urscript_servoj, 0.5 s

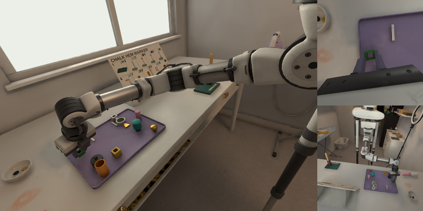R joints 17 73 -84 87 -132 86 71, 846 247 43, 44 -2 -90, -6 -100 0, 26. Torso joints 626. Base. Camera 368 419 436, 46 -72 -52, -87 -47 -11
servoj([0.2984, 1.2738, -1.4654, 1.5114, -2.3075, 1.5003, 1.2442])
rq_move(194)
set_torso([0.626])
set_base([0.000, 0.000, 0.0000])

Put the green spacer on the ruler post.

servoj([0.5972, 1.3019, -1.4287, 1.8358, -2.2335, 1.6278, 1.2217])
rq_move(203)
set_torso([0.624])
